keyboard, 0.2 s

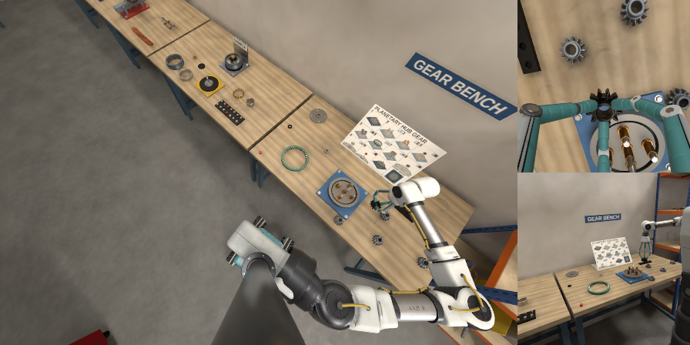R 611 987 209, 0 100 0, -100 0 -1, 22, tips 0 -16 198, 15 9 199, -16 9 199. Base. Camera 1124, -1 93 36, 100 1 0

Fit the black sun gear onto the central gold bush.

> a37 r10 w29 x15
